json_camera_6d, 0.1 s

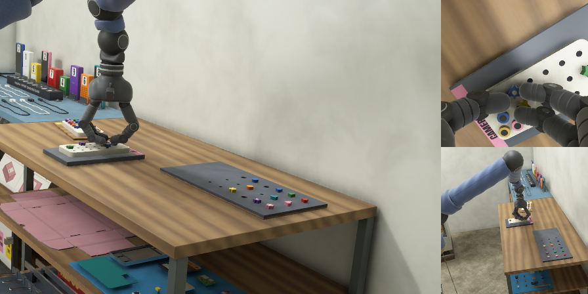R -290 -10 1690, -9 97 23, -99 -7 -9, 6, tips 0 -16 159, 15 15 161, -15 10 159. Base. Camera 429, 9 -97 -22
{"arm": {"position": [-0.290, -0.010, 1.690], "rotation": [0.074, 0.232, -0.970, -0.993, -0.070, -0.093], "gripper": 0.006, "thumb": [0.000, -0.016, 0.159], "index": [0.015, 0.015, 0.161], "middle": [-0.015, 0.010, 0.159]}, "base": [0.000, 0.000, 0.000]}

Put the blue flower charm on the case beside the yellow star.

{"arm": {"position": [-0.290, -0.012, 1.689], "rotation": [0.074, 0.232, -0.970, -0.993, -0.070, -0.093], "gripper": 0.003, "thumb": [0.000, -0.014, 0.158], "index": [0.015, 0.011, 0.159], "middle": [-0.015, 0.011, 0.159]}, "base": [0.000, 0.000, 0.000]}
